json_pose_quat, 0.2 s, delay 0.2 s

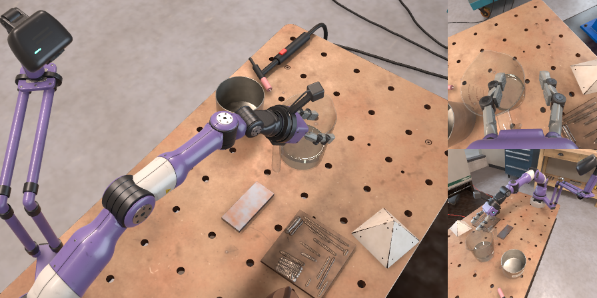R 517 337 176, 75 31 -58, 34 -94 -5, 50. Camera 263 -277 1001, 6 58 -82, 99 -12 -1
{"arm": {"position": [0.517, 0.337, 0.176], "rotation": [0.104, -0.878, -0.144, -0.444], "gripper": 0.050}}

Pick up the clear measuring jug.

{"arm": {"position": [0.519, 0.340, 0.174], "rotation": [0.103, -0.876, -0.140, -0.450]}}
